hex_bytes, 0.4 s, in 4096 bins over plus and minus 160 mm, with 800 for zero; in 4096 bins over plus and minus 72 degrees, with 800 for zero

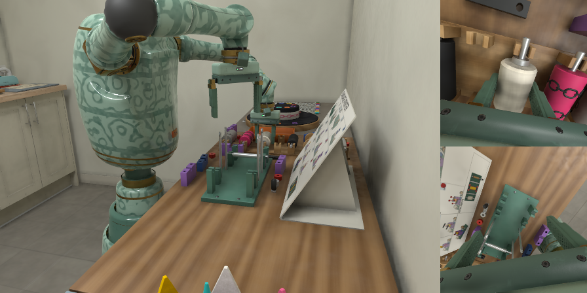R 37 174 857, 0 100 0, -92 0 -38, 110. L 170 386 1294, 0 100 0, -96 0 28, 51. Base. Camera 424, -1 30 95, 100 3 0

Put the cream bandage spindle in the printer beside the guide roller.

8008008008008008000007FE8066F77FD8008079B8800800800
